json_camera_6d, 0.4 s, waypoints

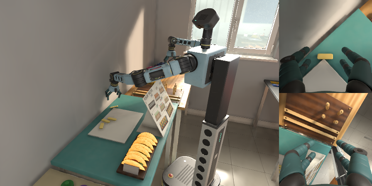R 283 -259 1725, -1 91 41, 100 -2 7, 53, tips 19 -35 131, 19 35 131, -19 35 131, -19 -35 131. L -224 28 1579, -18 70 69, 89 -18 42, 80, tips 19 48 131, 19 -48 131, -19 -48 131, -19 48 131. Base. Camera 1629, 1 -91 -42
{"right": {"position": [0.283, -0.259, 1.725], "rotation": [-0.075, -0.414, 0.907, 0.997, -0.020, 0.074], "gripper": 0.053, "thumb": [0.019, -0.035, 0.131], "index": [0.019, 0.035, 0.131], "middle": [-0.019, 0.035, 0.131], "ring": [-0.019, -0.035, 0.131]}, "left": {"position": [-0.224, 0.028, 1.579], "rotation": [-0.424, -0.687, 0.591, 0.888, -0.185, 0.422], "gripper": 0.080, "thumb": [0.019, 0.048, 0.131], "index": [0.019, -0.048, 0.131], "middle": [-0.019, -0.048, 0.131], "ring": [-0.019, 0.048, 0.131]}, "base": [0.000, 0.000, 0.000]}

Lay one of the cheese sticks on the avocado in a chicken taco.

{"right": {"position": [0.283, -0.259, 1.725], "rotation": [-0.075, -0.414, 0.907, 0.997, -0.020, 0.073], "gripper": 0.054, "thumb": [0.019, -0.035, 0.131], "index": [0.019, 0.035, 0.131], "middle": [-0.019, 0.035, 0.131], "ring": [-0.019, -0.035, 0.131]}, "left": {"position": [-0.226, 0.102, 1.612], "rotation": [-0.424, -0.687, 0.591, 0.888, -0.185, 0.422], "gripper": 0.080, "thumb": [0.019, 0.049, 0.131], "index": [0.019, -0.048, 0.131], "middle": [-0.019, -0.048, 0.131], "ring": [-0.019, 0.048, 0.131]}, "base": [0.000, 0.000, 0.000]}
